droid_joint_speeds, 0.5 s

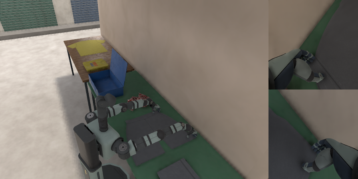R joints 101 22 29 23 32 -32 -39, 717 -421 17, -1 -1 -100, 96 -30 0, 52, tips 13 7 105, 18 72 106, 4 72 105, -10 73 102. L joints 99 -15 16 22 15 -39 -18, 727 13 15, -1 1 -100, -96 29 1, 52, tips 13 -8 105, 18 -72 105, 4 -72 105, -10 -73 102. Torso joints 583. Base. Camera -409 -800 1330, 56 57 -59, 72 -69 2

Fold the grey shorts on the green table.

[-0.02, 0.00, 0.00, -0.01, -0.01, 0.00, 0.01, 0.35, 0.000, 0.000, 0.000, 0.000, 0.000, 0.000, 0.000, 0.000, 0.000, 0.000, 0.000, 0.000, -0.02, -0.01, -0.01, -0.03, -0.01, -0.01, 0.01, 0.35, -0.002, 0.003, -0.002, 0.000, 0.000, 0.000, 0.000, 0.000, 0.000, 0.000, 0.000, 0.000, 0.000, 0.000, 0.000, 0.000]
